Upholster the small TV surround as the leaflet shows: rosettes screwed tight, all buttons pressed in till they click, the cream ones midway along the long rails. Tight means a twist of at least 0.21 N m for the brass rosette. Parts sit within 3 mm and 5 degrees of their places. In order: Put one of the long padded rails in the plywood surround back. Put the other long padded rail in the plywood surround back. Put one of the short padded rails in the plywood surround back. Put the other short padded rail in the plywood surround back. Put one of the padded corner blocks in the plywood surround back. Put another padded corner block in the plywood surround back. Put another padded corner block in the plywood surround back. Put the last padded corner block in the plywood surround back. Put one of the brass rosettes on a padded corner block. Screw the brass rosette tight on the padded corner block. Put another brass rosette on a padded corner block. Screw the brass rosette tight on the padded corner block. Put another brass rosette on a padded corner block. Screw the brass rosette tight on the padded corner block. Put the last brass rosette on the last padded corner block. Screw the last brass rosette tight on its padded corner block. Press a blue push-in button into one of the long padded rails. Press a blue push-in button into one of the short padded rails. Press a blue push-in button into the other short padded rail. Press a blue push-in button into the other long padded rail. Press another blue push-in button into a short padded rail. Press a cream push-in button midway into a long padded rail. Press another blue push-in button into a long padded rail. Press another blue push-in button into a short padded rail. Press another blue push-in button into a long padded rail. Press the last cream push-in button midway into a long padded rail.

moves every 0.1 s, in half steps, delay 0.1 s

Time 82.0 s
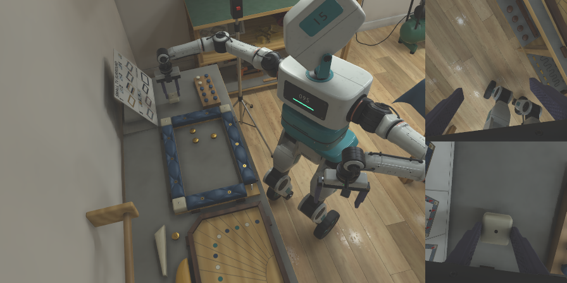C550 R414794585500600500597500524056e489724597 L585771395500600500402500519128e659714384

R548446432500476500500
R566476408500470498500
R573490398500468498500
R575492394498466498500
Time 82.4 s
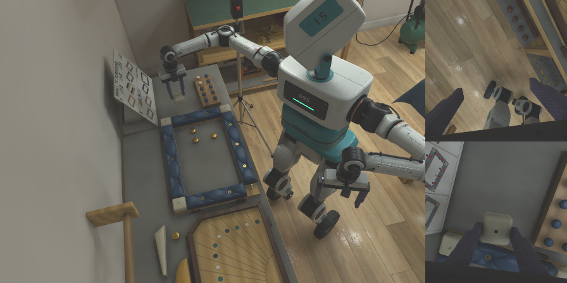C550 R427786567499600501590501544056e494720602 L585771395500600500402500519128e659714384

R575492394498466498500
R575492396498466498500
R575494394498464496500
R573496394498464496500
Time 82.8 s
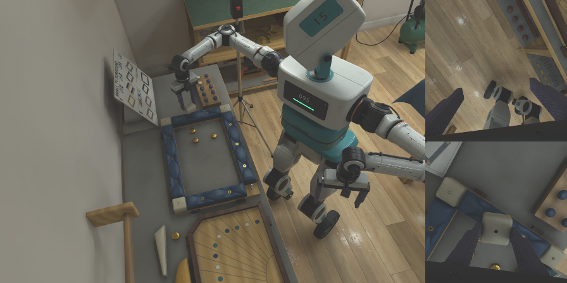C550 R443784544499600501575500566056e492721601 L585771395500600500402500519128e659714384

R573500394498466498500
R573500394500466498500
R575500394500466498500e450532442
R573502394498466498500e450526432
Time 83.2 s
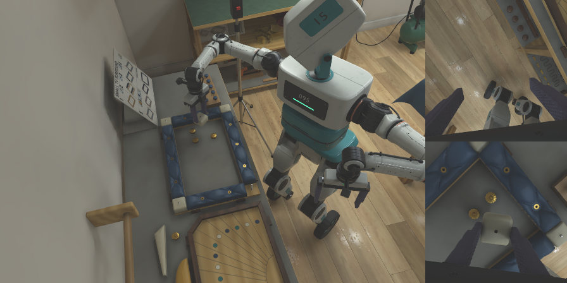C550 R460784520499600501555500583056e483728591 L585771395500600500402500519128e659714384

R573502396498466498500
R573504396500466498500
R573504396500466500500
R573506396498466500500
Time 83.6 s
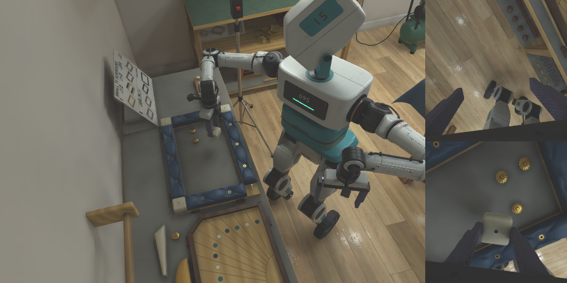C550 R474784500500600501535499594056e474733576 L585771395500600500402500519128e659714384

R573506396498466498500e471506386
R573506396498466498500e479482382
R573506396498466500500e489486380
R573508396498466500500e499486380
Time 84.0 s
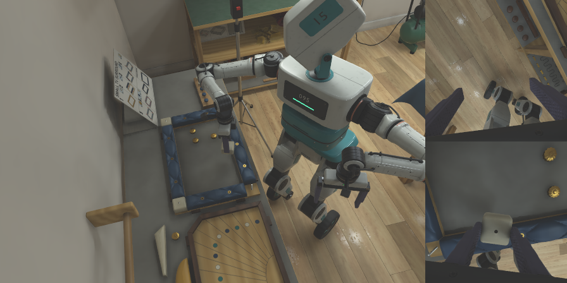C550 R492786474499600501506499600056e467734543 L585771395500600500402500519128e659714384

R571508398498466500500e509480382
R567506404498468500500e519488390
R556506420498474498500e524500412
R542506442498482498500e522500436
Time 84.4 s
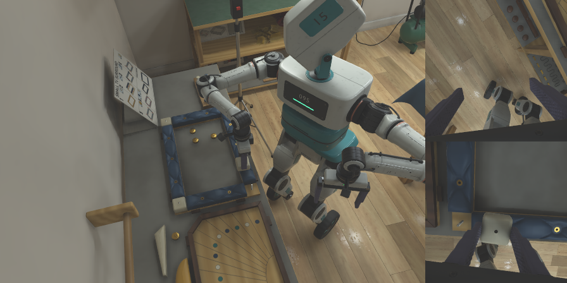C550 R506787454499600501482499598056e471731518 L585771395500600500402500519128e659714384

R522504468e512500468
R506500490498498500500
hold
hold
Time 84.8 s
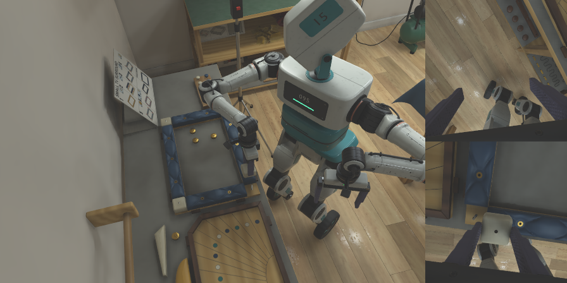C550 R509788449499600500479500598056e473731514 L585771395500600500402500519128e659714384

hold
hold
R506502472
R512506444
R514510438
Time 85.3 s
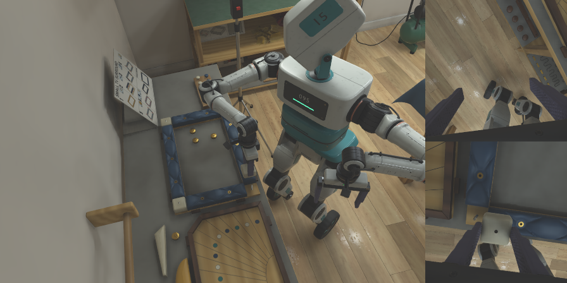C550 R510788445500600500479500598056e475731509 L585771395500600500402500519128e659714384

R510514446
R506520468
R502524490
R500528500
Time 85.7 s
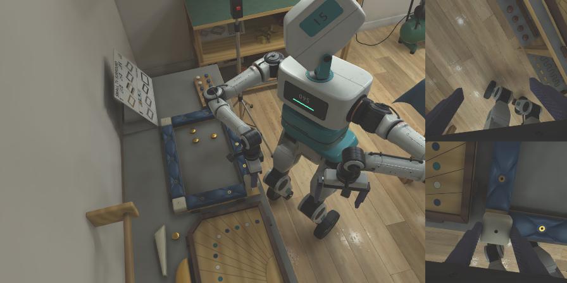C550 R512792436500600500479500598056e478733503 L585771395500600500402500519128e659714384

R500530500
R500534500
R500532500
R500520500
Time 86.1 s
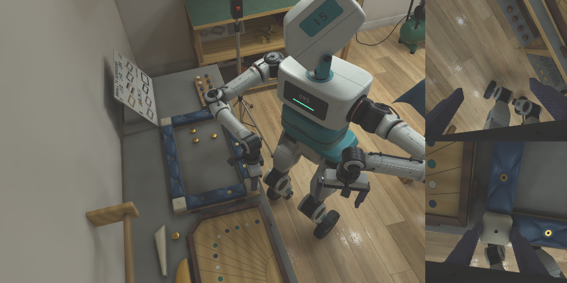C550 R512799436499600500479500598056e479737503 L585771395500600500402500519128e659714384

R500506500
hold
hold
R500500500500500498510
R500500500500500498508
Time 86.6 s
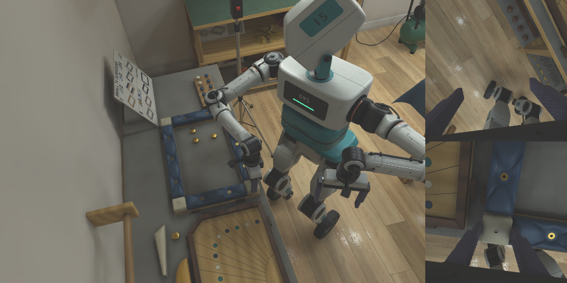C550 R512801436500600500479500598056e479737504 L585771395500600500402500519128e659714384

R500500500500500500500
hold
hold
hold
